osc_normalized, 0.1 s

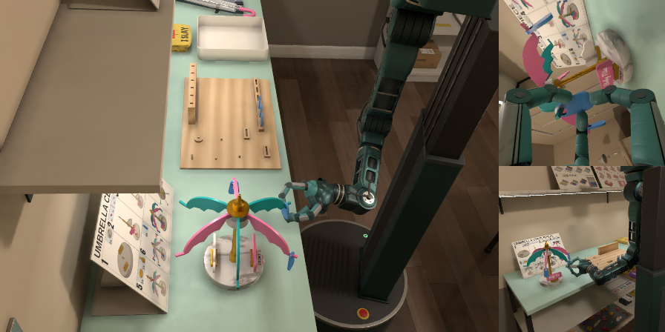R 305 339 133, 75 64 -13, -59 58 -57, 30, tips 0 -25 136, 19 11 136, -21 12 136. Base. Camera 316 1183 1183, 8 -69 -72, -98 -19 7

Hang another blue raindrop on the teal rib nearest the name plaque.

[0.000, 0.000, 0.000, 0.000, 0.000, 0.000, 0.62, 0.000, -0.019, 0.006, 0.000, 0.000, 0.000, -0.006, 0.013, 0.006, 0.000, 0.000, 0.000]
